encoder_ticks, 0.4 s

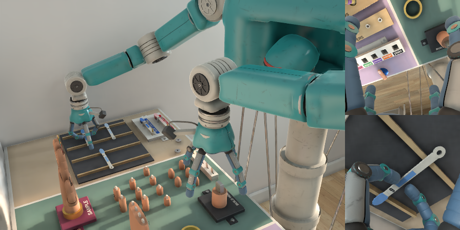R joints -3 56 3 63 59 -75 -4, 276 -682 11, 0 1 -100, 93 -36 0, 13, tips 0 -13 111, 96 0 109, 0 13 112, -95 0 110. L joints 85 14 -81 94 -97 82 6, 350 -46 211, 0 0 -100, 0 -100 0, 126, tips 0 73 123, 73 0 123, 0 -73 123, -73 0 123. Torso joints 574. Base. Camera 817 310 666, -62 -62 -47, -69 72 -4
2019,2683,2084,2763,2723,1191,1998,13,0,-13,111,96,0,109,0,13,112,-95,0,110,3012,2208,1123,3112,948,2983,2115,126,0,73,123,73,0,123,0,-73,123,-73,0,123,574,0,0,2048

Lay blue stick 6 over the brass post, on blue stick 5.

2022,2681,2083,2758,2721,1193,1996,13,0,-13,111,96,0,109,0,14,112,-97,0,108,3012,2208,1123,3112,948,2983,2115,126,0,73,123,73,0,123,0,-73,123,-73,0,123,574,0,0,2048
